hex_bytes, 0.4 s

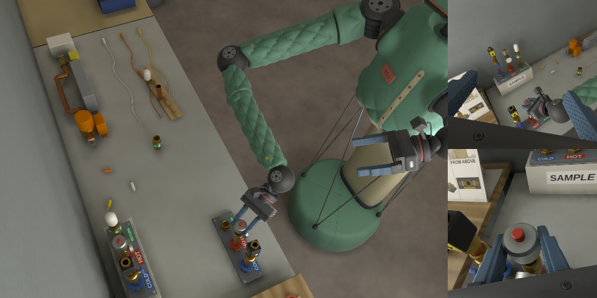R 134 1298 484, -60 54 -59, -71 0 71, 39. L 386 862 510, -92 38 2, 18 38 91, 110. Base. Camera 1523, 5 86 51, 100 -6 0

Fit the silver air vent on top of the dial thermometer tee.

7978118388057DB807FF87FD7FD7FF800800800000800800800
